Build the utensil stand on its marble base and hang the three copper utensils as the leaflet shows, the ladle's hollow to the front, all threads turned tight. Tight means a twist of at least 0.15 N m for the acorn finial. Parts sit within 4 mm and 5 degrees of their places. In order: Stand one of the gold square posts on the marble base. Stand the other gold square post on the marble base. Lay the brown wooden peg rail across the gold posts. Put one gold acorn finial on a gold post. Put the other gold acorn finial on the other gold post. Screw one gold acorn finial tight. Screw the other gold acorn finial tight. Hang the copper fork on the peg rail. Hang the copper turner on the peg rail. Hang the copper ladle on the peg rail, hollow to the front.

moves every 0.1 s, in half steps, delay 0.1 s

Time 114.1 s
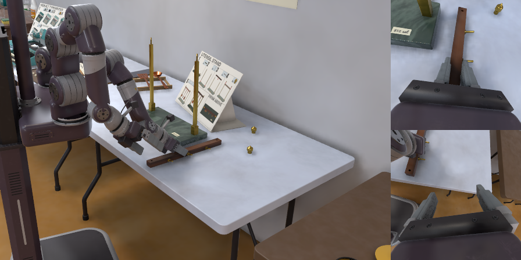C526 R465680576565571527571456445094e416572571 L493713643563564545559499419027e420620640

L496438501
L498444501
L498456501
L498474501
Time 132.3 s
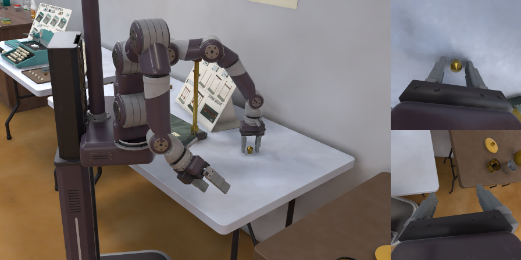C526 R516680516570571508553455428094e468572525 L562719653501600500400501492048e514611651

L498498501500500500460
hold
hold
L498498501500500500475
L498494501
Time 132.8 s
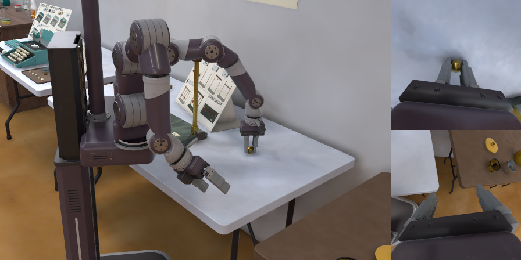C526 R516680516570571508553455428094e468572525 L562719653501600500400501492024e514611651

L498478501
L497460500
L497444500
L497440500
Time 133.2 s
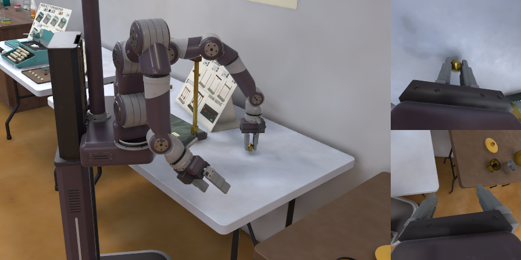C526 R516680516570571508553455428094e468572525 L562715653501600500400501492024e513608651

L498446501
L498458501
L498474501
L498486501
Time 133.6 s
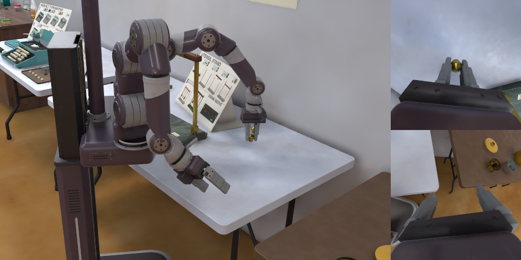C526 R516680516570571508553455428094e468572525 L562704653501600500400501492024e510599651

hold
hold
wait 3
L499500498
hold
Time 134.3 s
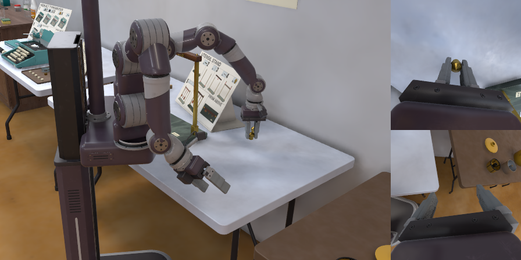C526 R516680516570571508553455428094e468572525 L562703653501600500400501492024e510599651

hold
hold
L502474509499492493500
L506446516499484486500
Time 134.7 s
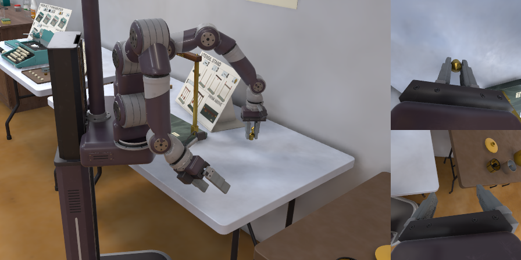C526 R516680516570571508553455428094e468572525 L562702654502600500401502490024e509598651

L510416525498476478500
L511398530497472474500
L514386533496468473500
L516380536497464471500
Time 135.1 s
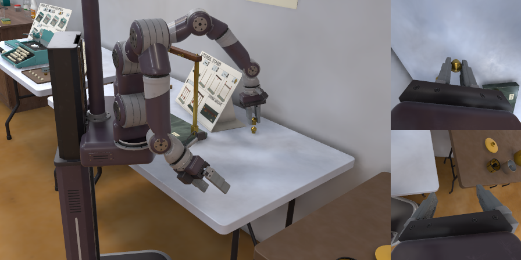C526 R516680516570571508553455428094e468572525 L565681659521598500407520470024e499582654

L516382536497464471500
L518380537496466470500
L516380536497466471500
L514384535497466471500
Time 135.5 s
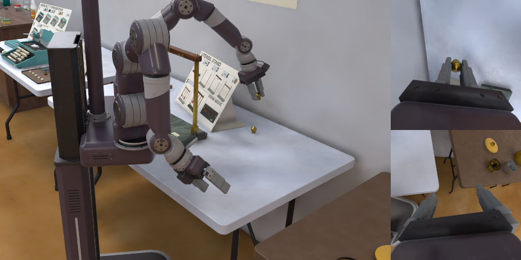C526 R516680517570571508553455428094e468572525 L568657667541591506423537448024e485570655

L511398532498470476500
L510414525498476478500
L509428521499480483500
L507446518500484487500
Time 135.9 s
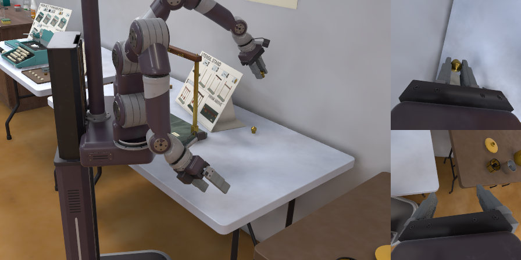C526 R516680517570571508553455428094e468572525 L570639672552584512440547435024e478565654

L503470510501492492500
L501488504
hold
hold
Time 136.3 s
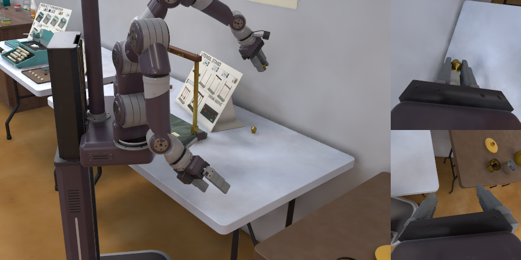C526 R516680517570571508553455428094e468572525 L571634674556582515446550432024e475563654

hold
L496498501 B498507505
B495520515
L495498507 B492534526
L494500515497500500500 B489545534
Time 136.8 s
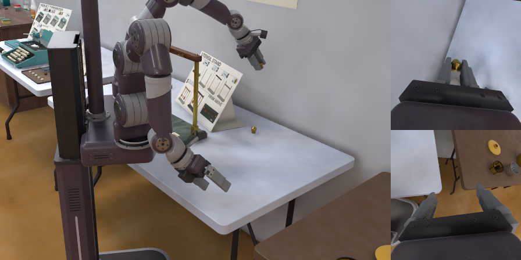C526 R517680526570571511556456430094e468571534 L565634685555582518449550430024e470563663

B486554541
B484559545
B484559546
B484557544
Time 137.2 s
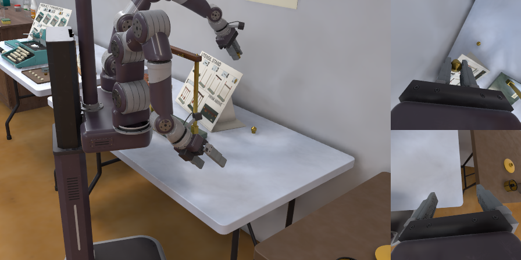C526 R515680561568571520564455438094e466572561 L543634725552582524458549424024e451563689

B486551539
B489542532
B493529522
B497514511
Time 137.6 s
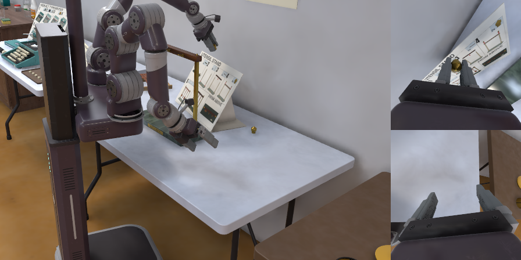C526 R509679587566571526570455445094e462572581 L522634753550582528465549420024e435563708

L504496489
hold
hold
hold
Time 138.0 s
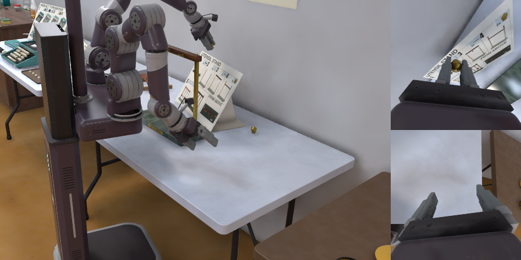C526 R510680586565571526570456445094e461572582 L522634752549582529465549420024e434563708

hold
hold
hold
R512504521504498502460
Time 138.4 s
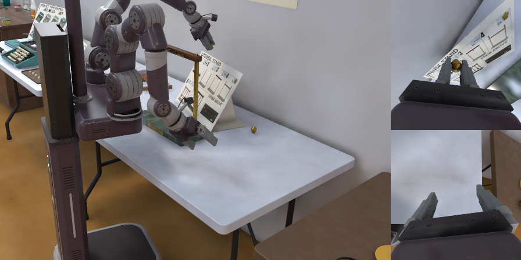C526 R510680587566571526570455445094e461572582 L521634753549582529466549420024e434563708

R527510548505496503460
R540516573507494505472
R548518590509494505500
R551520600512492505500
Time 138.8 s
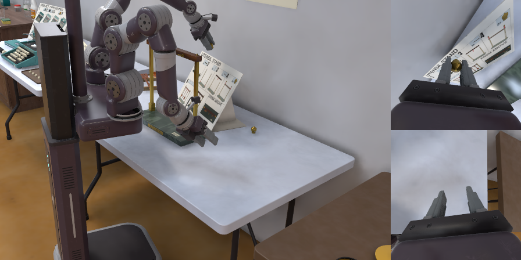C526 R517683598562572531573460445048e467573586 L521634753549582529466549420024e434563708

R554518600512492505500
R557518604514492507500
R555518605514492507500
R554518603512492505500
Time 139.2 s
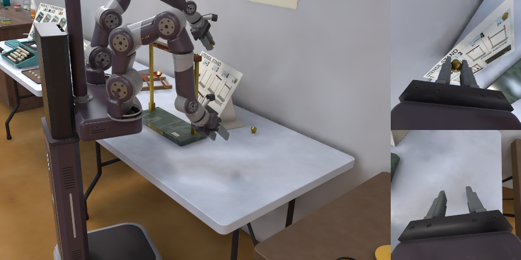C526 R528687620556572541578469446048e478578597 L522634753549582529466549420024e434563708

R555516605512492505500
R556514606514492507500
R554514603514492507500
R555512602514490504500
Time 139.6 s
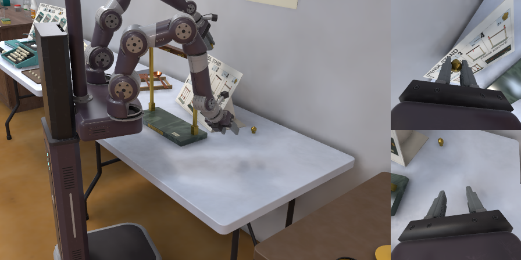C526 R541692645549571551583479449048e490585612 L521634753549582529466549420024e434563708

R557512604514490504500
R557510604514492507500
R557510604514492507500
R557508604514492507500
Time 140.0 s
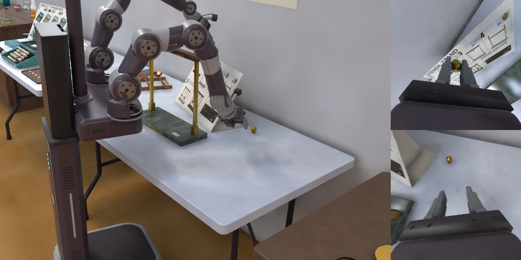C526 R553695667542569560587488453048e499594623 L521634753549582529466549420024e434563708

R558508605514492504500
R556508599512494505500
R552508595512494505500
R543514581511494504500
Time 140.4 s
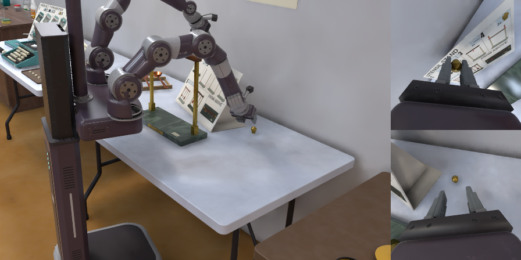C526 R563697686536566566590496456048e504602631 L521634753549582529466549420024e434563708

R534524563507496502500
R523528541
R513528525504500499500
R506520511
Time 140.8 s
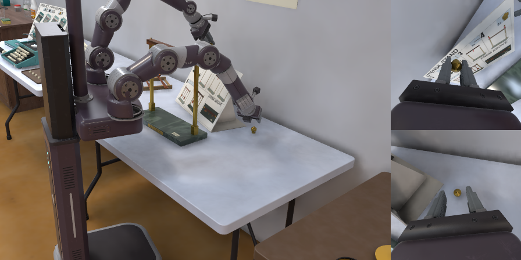C526 R570703698532563570591500459048e508616638 L521634753549582529465549420024e434563708

R503508503
R500500500
hold
hold
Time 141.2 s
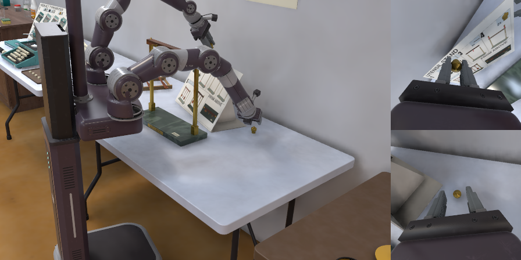C526 R571704699533563571591500458048e509617638 L521634753549582529465549420024e434563708

hold
hold
hold
R496496498
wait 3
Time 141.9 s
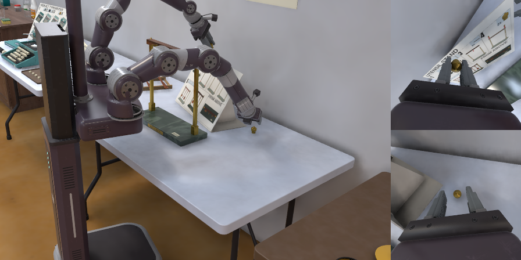C526 R570704699533563571591500458048e509617638 L521634753549582529465549420024e434563708

R502522509497500500500
R505546519
R506556523
R507552521
